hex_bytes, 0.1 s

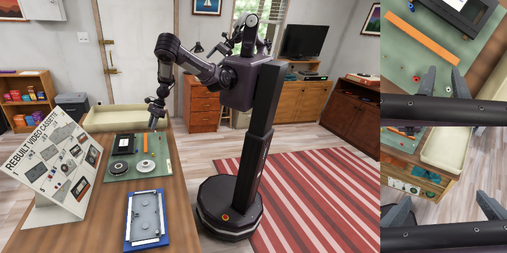R 161 255 1305, -69 71 -17, -50 -29 82, 110. L -200 565 961, -32 90 -28, -66 0 75, 26. Base. Camera 642, 2 50 86, 100 -4 0

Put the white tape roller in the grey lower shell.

80080080080080080000076F82882E7DB7FF840C37800800800
